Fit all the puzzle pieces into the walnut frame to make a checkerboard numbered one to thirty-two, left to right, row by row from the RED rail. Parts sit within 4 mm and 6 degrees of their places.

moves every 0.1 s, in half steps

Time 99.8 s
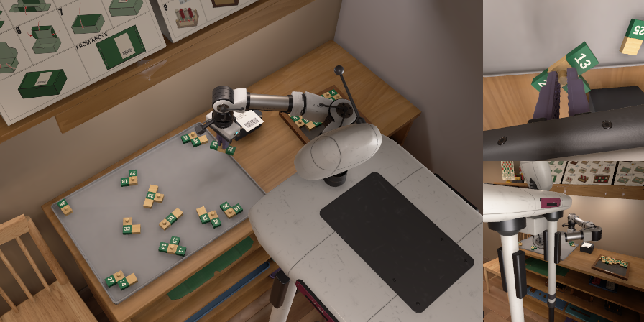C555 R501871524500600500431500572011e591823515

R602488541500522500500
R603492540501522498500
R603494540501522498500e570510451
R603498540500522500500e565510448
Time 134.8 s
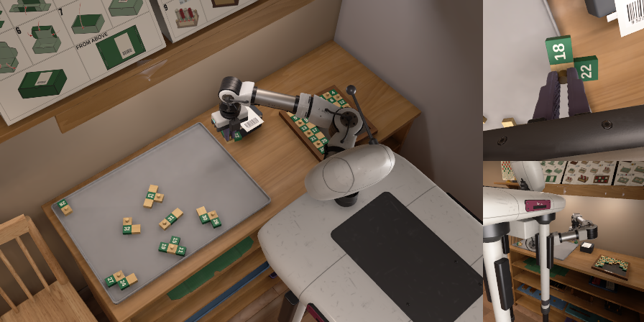C555 R506869531499600500591501542011e591819504

R600494536499546497500
R602498537500546500500
R603500535500546500500
R601502534500546500500
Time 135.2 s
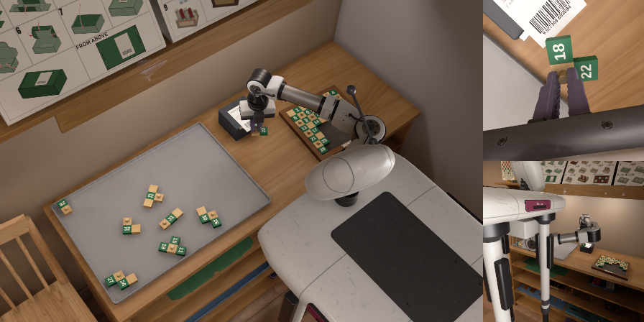C555 R528868539499600500600501509011e606818496

R600506536501546498500
R602510537501546498500
R603514535500546500500e546514466
R601518534500546500500
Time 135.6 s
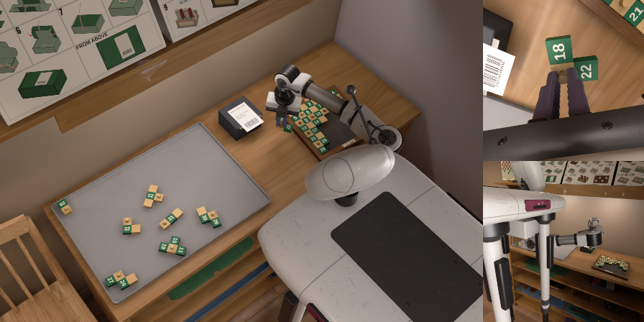C555 R550871547499600500596501474011e617819487

R602520537501546498500
R602522537501546498500
R601522534500546500500
R595522534500546500500
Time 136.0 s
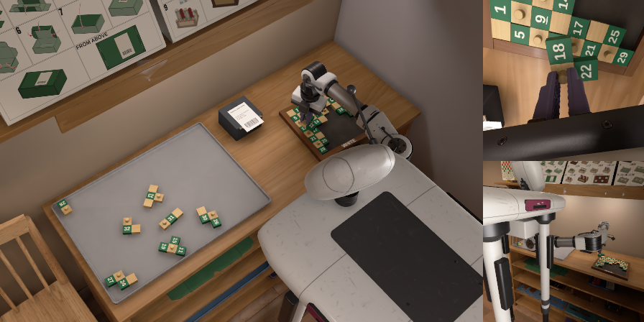C555 R572876555499600500581500442011e624821481

R587524530501544498500
R570524525501538498500
R555522518500532500500
R535522514500522500500
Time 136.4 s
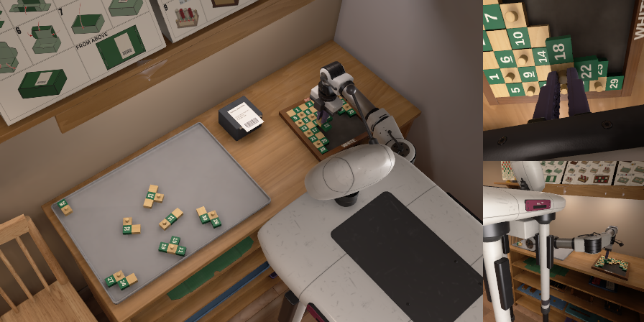C555 R586881560499600500563500422011e627824479

R519520506501512498500
R507512503501506498500
hold
R500500500
hold
R500502500
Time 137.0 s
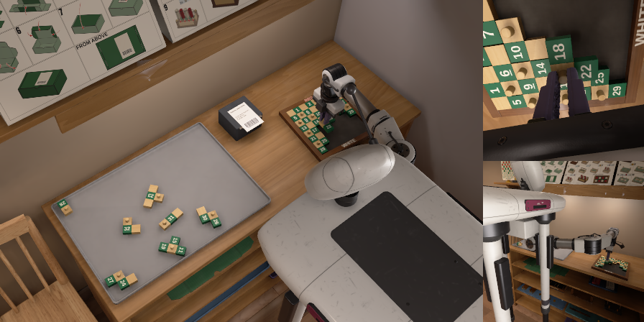C555 R588883561500600500560500420011e627825478

R497512501
R495522502
R497524503
R499520502
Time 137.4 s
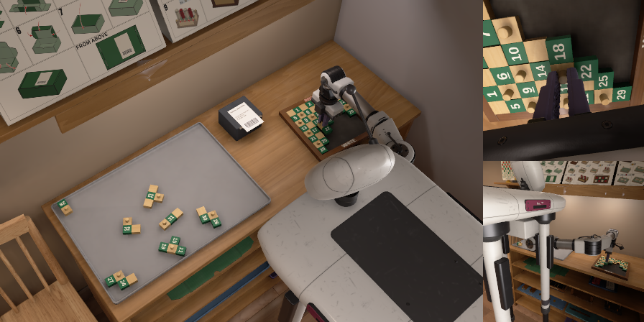C555 R587887561500600500560500420011e627827479

R500516500
R497516501
R496516500
R496514500
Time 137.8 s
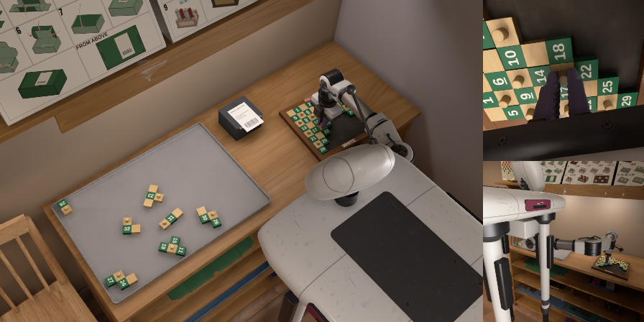C555 R587890561500600500560500420011e627828479

hold
R500502500
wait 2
R500500500500498500520
hold
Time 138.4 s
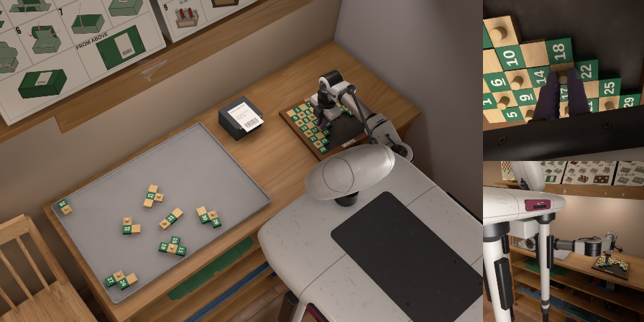C555 R587891561500600500560500420011e627829479

R500500500500500500500
hold
hold
hold
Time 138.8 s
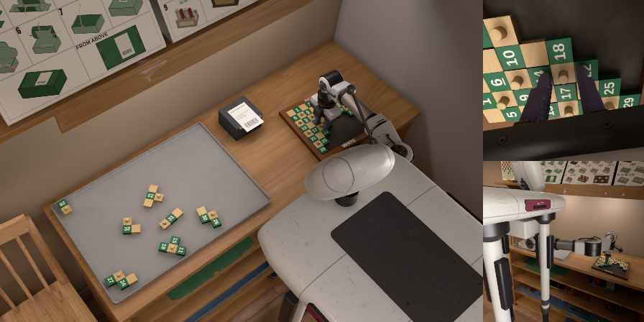C555 R587891561500600500560500420031e627829479

hold
hold
R500486500
R496472498500498500500
R482464492500488500500
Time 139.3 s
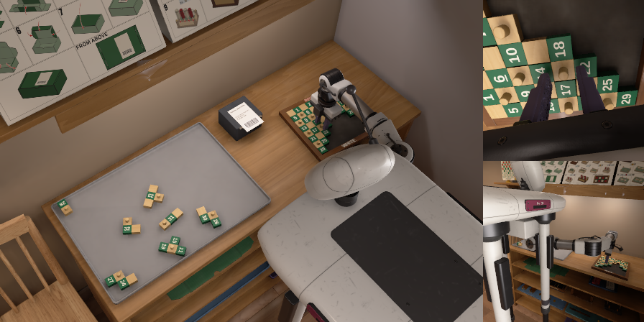C555 R586888561500600500561500420031e627827479

R464466484500478500500
R441468476500468500500
R423472467500460500500
R408474461500456500500
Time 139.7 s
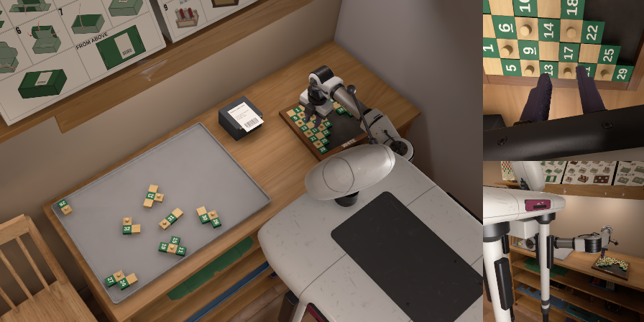C555 R577882557500600500574500433031e626823480

R402476458500454500500e479494521
R398478459500454500500
R399482457499456502500
R399484457499456502500
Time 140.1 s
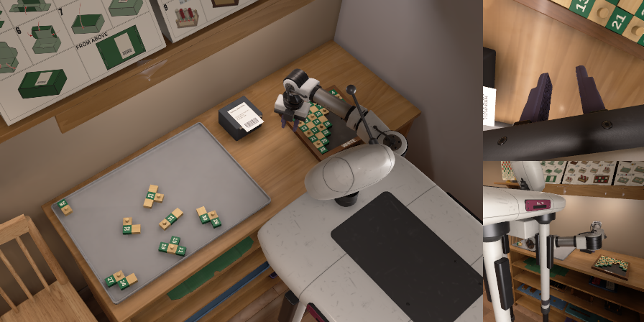C555 R553877547500600501594500466031e621821485

R399488457498454499500
R398490459498454499500
R399494457499456502500
R399498457499456502500
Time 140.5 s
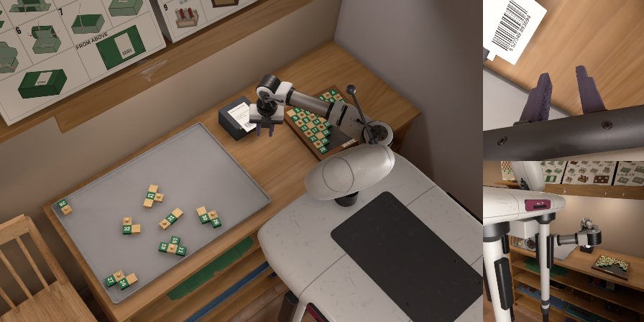C555 R531874537500600500600500500031e611820493

R399502457500456500500
R399506457500456500500
R401510458499454502500
R400512459499454502500e426518539
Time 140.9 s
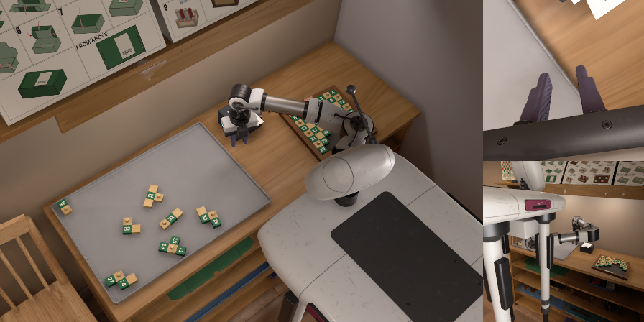C555 R509876527500600500594500533031e596820502

R398512459500456500500
R399510457500456500500
R399510457500456500500
R399510457499456502500
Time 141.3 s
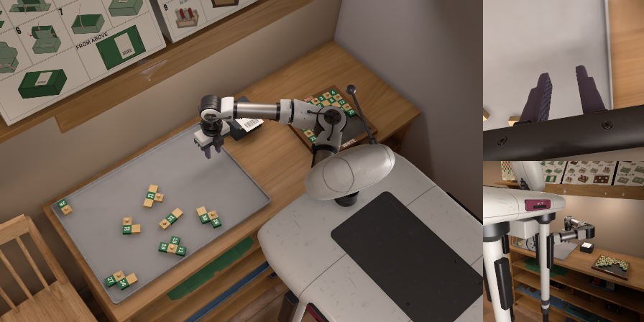C555 R487878518501600500578500563031e577823509

R398510459499454502500
R399508457500454500500
R399506457502456501500
R401506458501456503500
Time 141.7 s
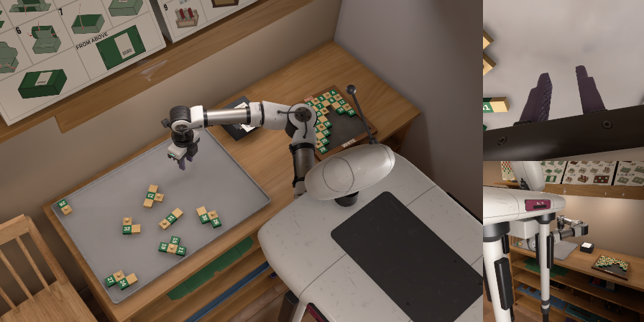C555 R464880508501600500552500585031e555824511

R400504459499456502500
R398504459500456500500
R397504456500454500500
R399502457499454502500
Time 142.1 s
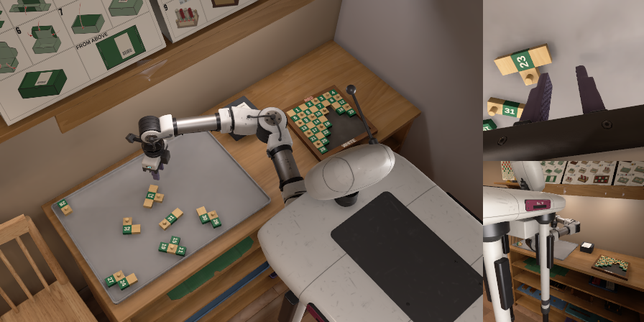C555 R442881498501600500520500598031e533826507

R401502458499456502500
R398502459501456503500
R396502458501456503500
R398502459502454501500
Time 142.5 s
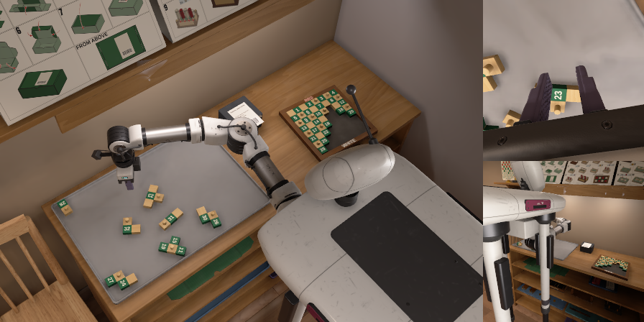C555 R423881490500600499491501600031e511827498

R400504459502454501500
R403506461499456502500
R413508465499458502500
R427508472501462503500
